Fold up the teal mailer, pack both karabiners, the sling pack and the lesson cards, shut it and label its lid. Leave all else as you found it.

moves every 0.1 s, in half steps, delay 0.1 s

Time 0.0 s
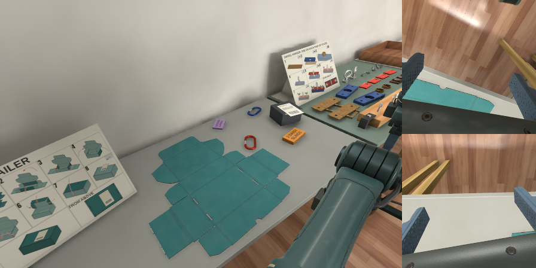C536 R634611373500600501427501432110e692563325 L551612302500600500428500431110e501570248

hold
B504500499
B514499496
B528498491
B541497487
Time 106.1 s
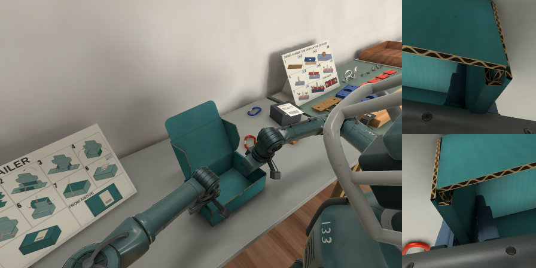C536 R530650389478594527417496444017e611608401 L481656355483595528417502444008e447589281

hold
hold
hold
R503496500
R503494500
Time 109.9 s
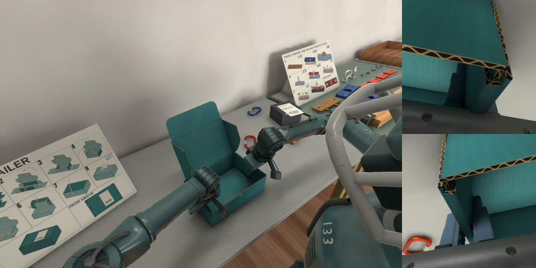C536 R531649389479593530417500444011e610608401 L481656355481595526417500444008e447589282

R498538499
R498538499
R500538497
R500538497
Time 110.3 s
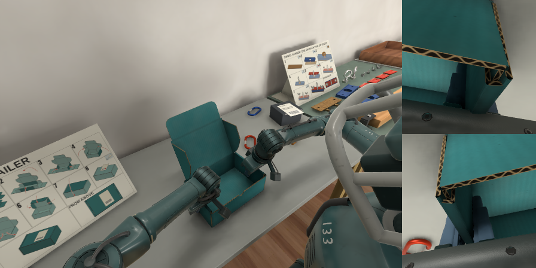C536 R531651389479593530417500444010e610609401 L481656355481595526417500444008e447589282

hold
hold
hold
hold
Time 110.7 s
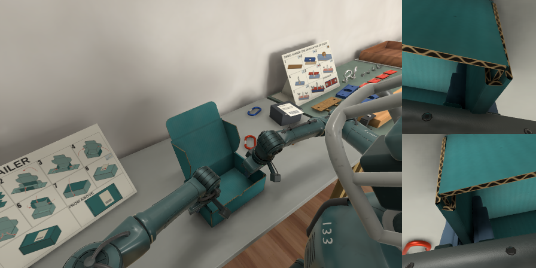C536 R530652389479593531417500444010e610609401 L481656355481595526417500444008e447589282

R501534498
R501540498
R500544497495500496509
R500542497
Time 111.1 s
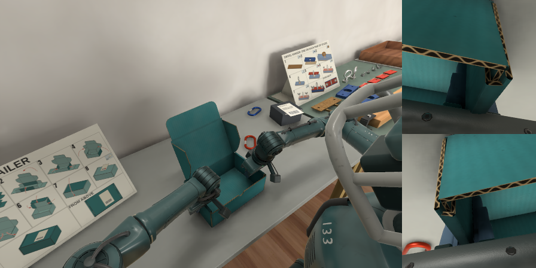C536 R531654389480593530417500444010e610610401 L481656355481595526417500444008e447589282

R498534499
R498532499
R498536499
R497538500
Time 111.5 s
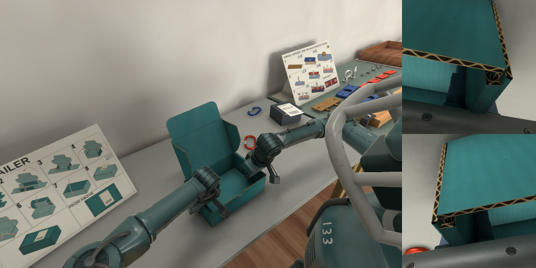C536 R531655389481594529417500444010e610610401 L481656355481595526417499444008e447589282

R497540500
R497542500
R497542500499500502500
hold
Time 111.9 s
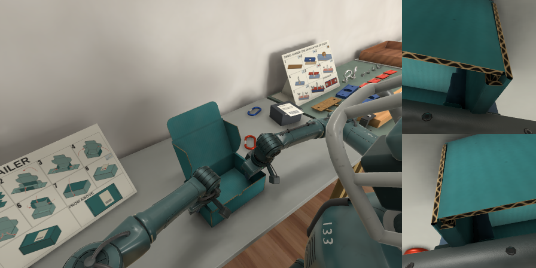C536 R531655388481594529417500444010e610611400 L481656355481595526418499443008e447589282

hold
R499542502
hold
hold
hold
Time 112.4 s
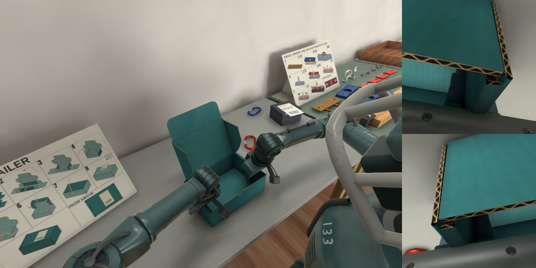C536 R531655388481594528417500444010e610611400 L481656355481595526418500443008e447589282

R500526500500500500535 L502494501500502500536
R501508498 L503484500
R505476494 L506458492
R510442488 L507434485
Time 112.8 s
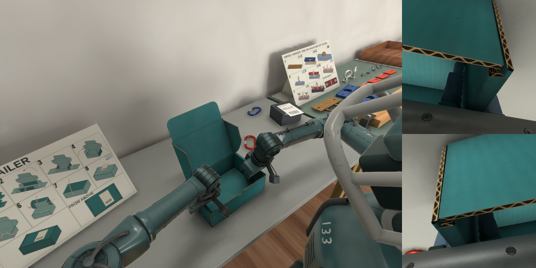C536 R531655388482595527417500444028e610610401 L481653355482595526417500444024e447587281

R514418483 L512420479
R517416485502498501540e503456503 L509418476
R527434504501488498540e524460502 L494428467497500497500
R541452525501476496500 L475442452495500496500
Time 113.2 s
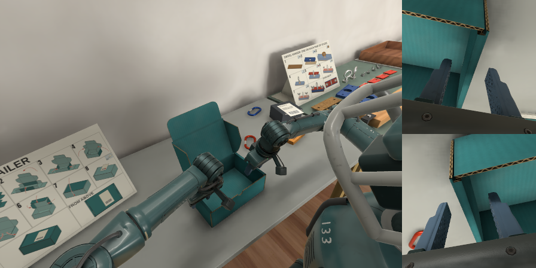C536 R534640385480594528417499444054e610604401 L483639351482595527417500444044e447581277

R555476547499462492500 L456460437491500495500
R564492564499454489500 L442472428489500494500e486502412
R570500572499452489500 L435478425491500492500
R570500572499452489500 L435480425491500492500
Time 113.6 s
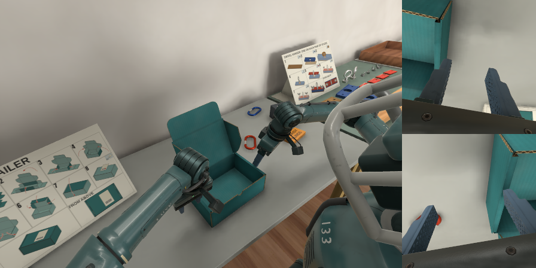C536 R545634394479595522434503425085e626601400 L475628338485596522417500444044e445580262

R570502572500450487500 L436480426489502494500
R572500573500448487500 L443480434491502495500
R572500570500450487500 L466488460494500498500
R572500573500450487500
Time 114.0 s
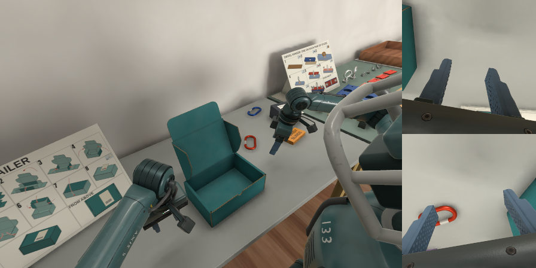C536 R562633411481597513470507405085e645601394 L461624321491598516416501445044e445585242

R572500573500450487500 L500500500
R572500573499450489500
R572500573500450487500
R572500573500450487500e507492498
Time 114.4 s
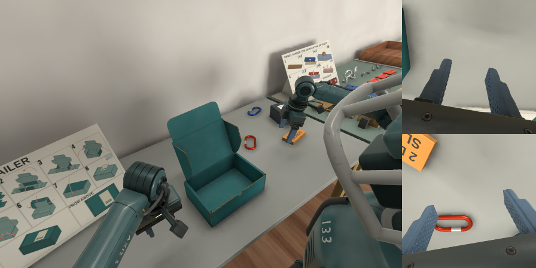C536 R578633426486599506506507400085e650601392 L460623321490598515417500445044e445585243

R572500573500448487500e502492501
R572498573500450487500e491494505
R574498574500448487500e485496506
R569498571499450489500e481492508
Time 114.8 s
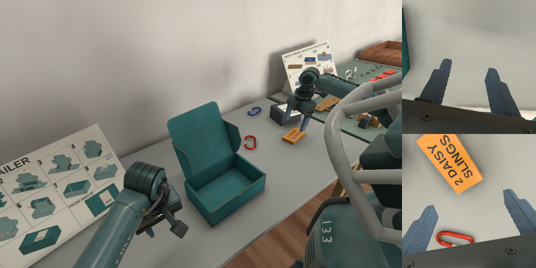C536 R592633440492600502538504408085e649600392 L460623321490598515417500445044e445585243

R555500557500462490500e484492507
R537500540501474493500
R519498521503486497500
hold
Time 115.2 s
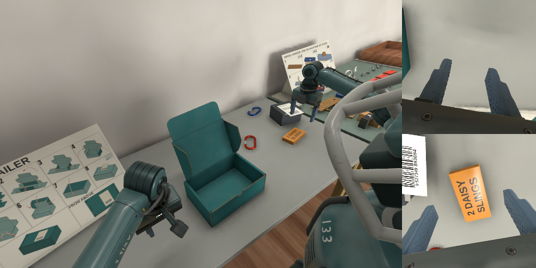C536 R604633452499600499563500422085e646599394 L460623321490598515417500445044e445584243

hold
hold
hold
hold
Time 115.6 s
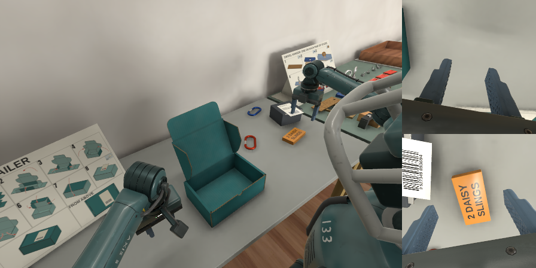C536 R604632453499600500564501423085e646599394 L460623321490598515417500445044e445584243

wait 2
L500500497
hold
L500500500
hold
R491518492
R473548479498500499500
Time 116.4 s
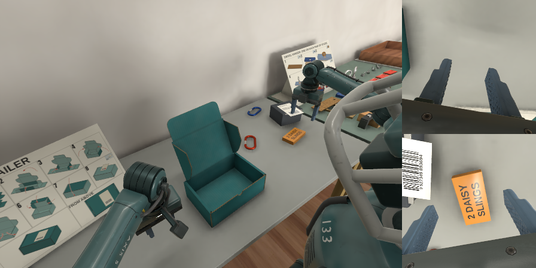C536 R604632453499600500564501423085e646599394 L460623321490598515417500445044e445584242

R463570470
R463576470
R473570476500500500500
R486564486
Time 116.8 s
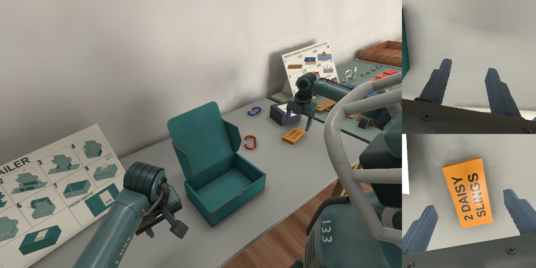C536 R598645447500600500564500423085e647603393 L460623321490598515417500445044e445584242

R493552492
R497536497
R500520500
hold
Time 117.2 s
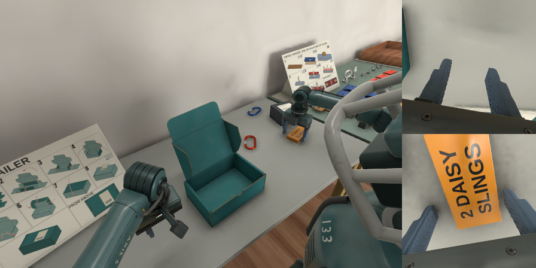C536 R596656445500600500564500423085e648606392 L460623321490598515417500445044e445584242

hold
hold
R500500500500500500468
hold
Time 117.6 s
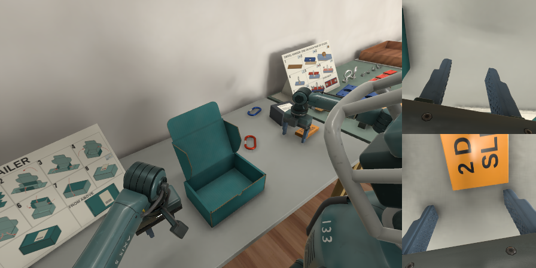C536 R596657445500600500564500423085e648607392 L460623321490598515417500445044e445584242

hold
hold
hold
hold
